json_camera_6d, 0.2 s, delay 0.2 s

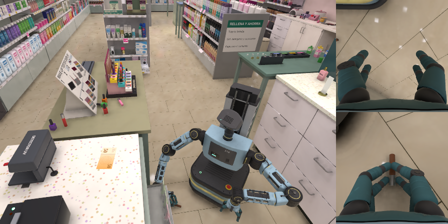R 55 763 1657, 65 72 24, -31 54 -78, 0, tips 18 -8 130, 19 5 131, -19 15 131, -19 -14 131. L 422 683 1342, -3 81 58, 83 34 -44, 100, tips 18 58 131, 19 -58 131, -19 -58 131, -19 58 131. Base. Camera 1610, 3 -81 -58
{"right": {"position": [0.055, 0.763, 1.657], "rotation": [0.691, -0.432, -0.580, -0.315, 0.542, -0.779], "gripper": 0.000, "thumb": [0.018, -0.008, 0.130], "index": [0.019, 0.005, 0.131], "middle": [-0.019, 0.015, 0.131], "ring": [-0.019, -0.014, 0.131]}, "left": {"position": [0.422, 0.683, 1.342], "rotation": [0.557, -0.470, 0.685, 0.830, 0.343, -0.439], "gripper": 0.100, "thumb": [0.018, 0.058, 0.131], "index": [0.019, -0.058, 0.131], "middle": [-0.019, -0.058, 0.131], "ring": [-0.019, 0.058, 0.131]}, "base": [0.000, 0.000, 0.000]}

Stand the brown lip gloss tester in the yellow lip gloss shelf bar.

{"right": {"position": [0.058, 0.738, 1.629], "rotation": [0.748, -0.419, -0.515, -0.271, 0.515, -0.813], "gripper": 0.000, "thumb": [0.018, -0.006, 0.130], "index": [0.019, 0.002, 0.129], "middle": [-0.019, 0.011, 0.130], "ring": [-0.019, -0.010, 0.130]}, "left": {"position": [0.422, 0.683, 1.342], "rotation": [0.557, -0.470, 0.685, 0.830, 0.343, -0.439], "gripper": 0.100, "thumb": [0.018, 0.058, 0.131], "index": [0.019, -0.058, 0.131], "middle": [-0.019, -0.058, 0.131], "ring": [-0.019, 0.058, 0.131]}, "base": [0.000, 0.000, 0.000]}
